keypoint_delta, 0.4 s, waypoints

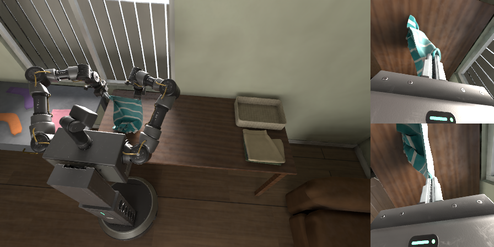R -296 1077 958, -16 98 16, 11 -14 98, 3. L -531 1093 979, 19 97 12, 10 -14 99, 4. Base. Camera 1408, 3 82 57, 100 -4 0

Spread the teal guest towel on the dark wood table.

R500499501501500504500502495 L499500501500500495501499503 B500500500
